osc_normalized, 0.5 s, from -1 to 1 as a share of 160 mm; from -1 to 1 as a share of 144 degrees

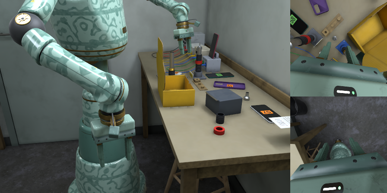R 246 -559 893, 0 -2 -100, -84 -55 1, 66. L 406 270 1007, 16 -17 -97, -63 -78 3, 48. Base. Camera 453 -1152 1346, -18 90 -39, 98 18 -3

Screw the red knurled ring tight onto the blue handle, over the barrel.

[0.000, 0.000, 0.000, 0.000, 0.000, 0.000, -0.20, 0.059, 0.037, -0.614, 0.034, 0.044, 0.115, 0.06, 0.000, 0.000, 0.000]
